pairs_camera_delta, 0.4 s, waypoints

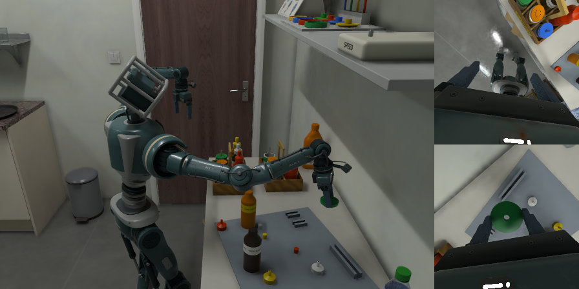R 424 206 1288, 26 92 30, -38 38 -84, 64. L -175 -157 1744, 1 91 41, 60 32 -73, 110. Base. Camera 982, -1 -91 -41

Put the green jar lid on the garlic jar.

R: position x=+0 y=-1 z=+1 grip=-9 | L: position x=+0 y=+0 z=+2 rotation rx=-0.1 ry=+0.0 rz=+0.0 | base forward=+32 left=+41 turn_left=+0.1
